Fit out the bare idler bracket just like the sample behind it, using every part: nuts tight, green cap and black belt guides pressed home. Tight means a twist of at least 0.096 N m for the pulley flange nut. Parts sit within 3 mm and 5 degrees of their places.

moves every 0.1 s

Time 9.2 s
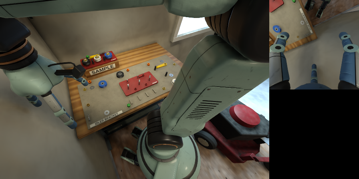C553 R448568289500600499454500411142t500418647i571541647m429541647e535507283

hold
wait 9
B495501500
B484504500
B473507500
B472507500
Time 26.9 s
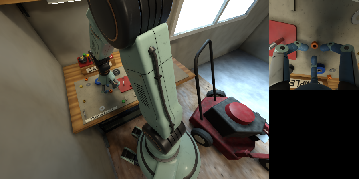C553 R461635352500600500401500486035t500474633i522513633m478513633e498514301

hold
R500501500
hold
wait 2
R500506499
R500512499500501500500
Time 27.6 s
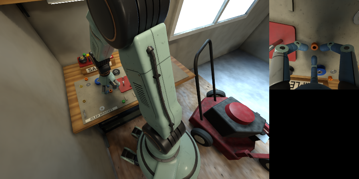C553 R461638352500600500401500488035t500474633i522513633m478513633e497514301

R500514499
R500513500t500504500i497498500m503498500
R500509500t500503498i496498498m504498498
R500505500t500504500i497498500m503498500
Rt500503498i496497497m504497497
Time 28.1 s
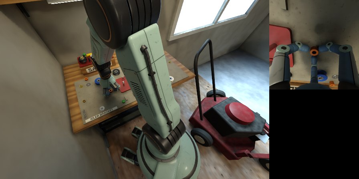C553 R461643352500600500401500488027t500478632i519511632m482511632e495516304

Rt500501501i500499501m500500501
Rt500501499i497498499m503498499
Rt500503501i497499502m502499502
Rt500504501i496498501m503498501
Rt500504501i497498501m503498501
Rt500504500i496497500m504497500
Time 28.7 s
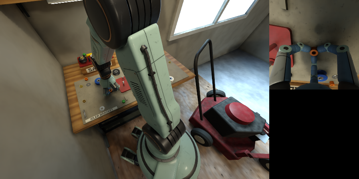C553 R461643352500600500401500488019t500482633i515509633m485509633e495516304

Rt500500499i499499499m501500499
Rt500503497i494497496m505497496
Rt500507495i490494492m510495492
Rt500509494i487493490m512493491
Ri489493492
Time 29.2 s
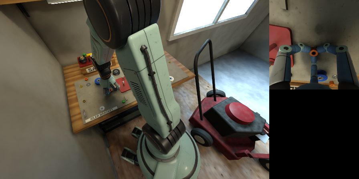C553 R461643352500600500401500488016t500483632i513508632m487508632e495516304

hold
Rm511494493
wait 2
R500496500
R500491500
R501483500
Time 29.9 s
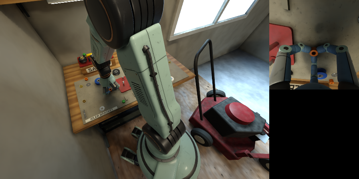C553 R460641352500600501401500488016t500483632i513508632m487508632e496515303

R504476501499499500500
R513471506499495500500
R523470511500489500500
R533474515500482500500
R539480517500478500500
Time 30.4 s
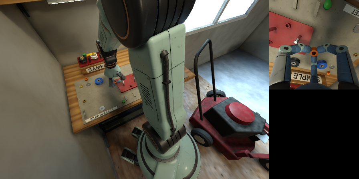C553 R470627356500600500404500473016t500483632i513508632m487508632e504511296

R535490516500482499500t500508496i489492492
R528498513500489499500
R515503507500495499500
R505504503
hold
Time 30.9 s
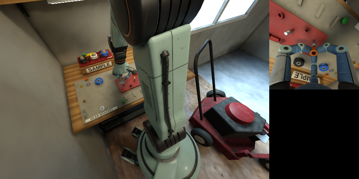C553 R482625361500600500411500455016t500483632i513508632m487508632e506510296

hold
hold
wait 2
R500502500
R500504499
R500505499
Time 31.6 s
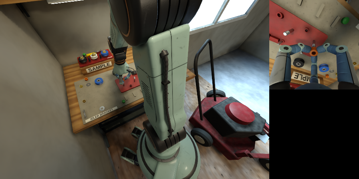C553 R482626361500600500411500455016t500483632i513508632m487508632e506510297

R500506499
R500505500
R500504500
R500503500
R500504500
